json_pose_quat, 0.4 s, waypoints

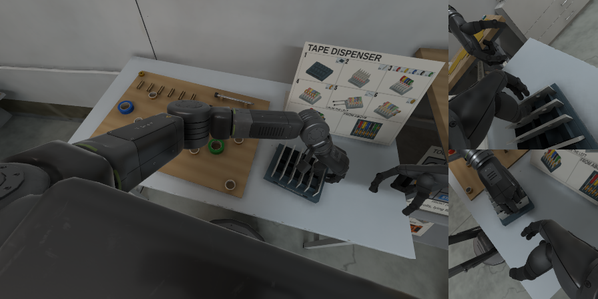R 333 -358 139, -71 27 -65, 68 53 -51, 74, tips 15 3 124, 23 91 125, 6 92 125, -10 40 66, -21 39 59. L 382 -208 69, 4 -6 -100, 14 99 -6, 18, tips 15 -31 125, 24 -63 126, 6 -63 125, -10 -42 59, -22 -41 53. Base. Head 19 61. Camera 58 17 673, 45 16 -88, 32 -95 -1
{"right": {"position": [0.333, -0.358, 0.139], "rotation": [0.408, -0.477, -0.775, 0.078], "gripper": 0.074, "thumb": [0.015, 0.003, 0.124], "index": [0.023, 0.091, 0.125], "middle": [0.006, 0.092, 0.125], "ring": [-0.010, 0.040, 0.066], "little": [-0.021, 0.039, 0.059]}, "left": {"position": [0.382, -0.208, 0.069], "rotation": [0.021, 0.071, 0.997, -0.031], "gripper": 0.018, "thumb": [0.015, -0.031, 0.125], "index": [0.024, -0.063, 0.126], "middle": [0.006, -0.063, 0.125], "ring": [-0.010, -0.042, 0.059], "little": [-0.022, -0.041, 0.053]}, "base": [0.000, 0.000, 0.000], "head": [0.326, 1.062]}

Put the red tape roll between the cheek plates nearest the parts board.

{"right": {"position": [0.335, -0.355, 0.140], "rotation": [0.409, -0.479, -0.773, 0.073], "thumb": [0.015, 0.002, 0.124], "index": [0.023, 0.092, 0.125], "middle": [0.006, 0.091, 0.125]}, "left": {"position": [0.379, -0.190, 0.112], "rotation": [0.019, 0.048, 0.998, -0.031], "gripper": 0.021, "thumb": [0.015, -0.029, 0.125], "index": [0.024, -0.065, 0.126], "middle": [0.006, -0.064, 0.126], "ring": [-0.010, -0.041, 0.064], "little": [-0.022, -0.040, 0.058]}}
